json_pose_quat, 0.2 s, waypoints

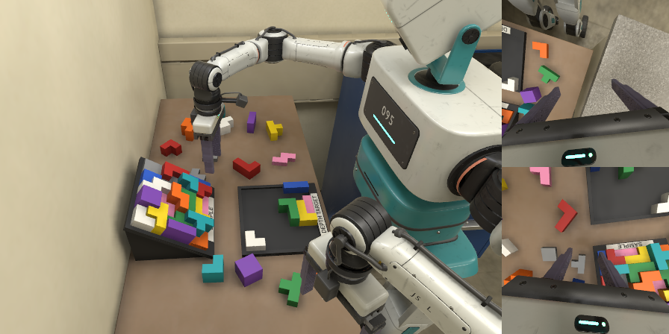R 490 -228 95, -1 1 -100, 35 94 0, 64. L 329 282 138, 0 0 -100, -34 94 0, 128. Base. Camera 526 560 778, -13 -73 -67, -99 17 1
{"right": {"position": [0.490, -0.228, 0.095], "rotation": [0.004, -0.179, -0.984, -0.002], "gripper": 0.064}, "left": {"position": [0.329, 0.282, 0.138], "rotation": [0.000, -0.174, 0.985, 0.001], "gripper": 0.128}, "base": [0.000, 0.000, 0.000]}

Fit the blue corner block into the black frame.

{"right": {"position": [0.533, -0.251, 0.096], "rotation": [0.000, -0.205, -0.979, -0.002], "gripper": 0.061}}
